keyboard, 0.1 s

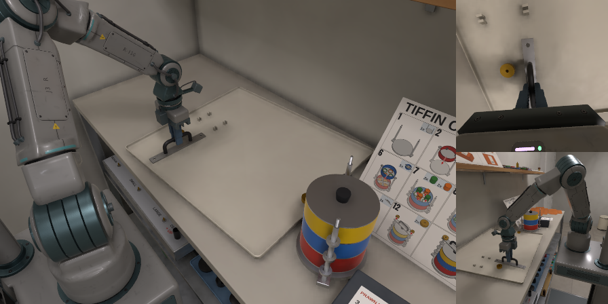R -186 627 818, 0 100 0, 63 0 -78, 11. Base. Camera 668, -3 64 77, 100 5 0

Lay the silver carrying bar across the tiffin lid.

> d6 r3 s5 x10
